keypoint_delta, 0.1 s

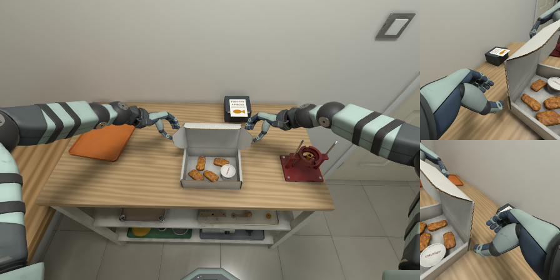R 151 547 462, -50 85 -18, -33 0 94, 48, tips 12 8 105, 18 69 106, 4 69 105, -11 70 102. L -134 548 467, 50 84 -21, -39 0 -92, 40, tips 13 -16 104, 17 -67 105, 3 -69 105, -10 -70 102. Base. Head 0 52. Camera 701, 0 79 62, 100 0 0

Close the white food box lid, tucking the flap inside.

R479497506532511502520512487t500501500i500501500m500500500r500500500 L520497505466511494486511499t500506500i500498500m500500500r500500500 B500500500
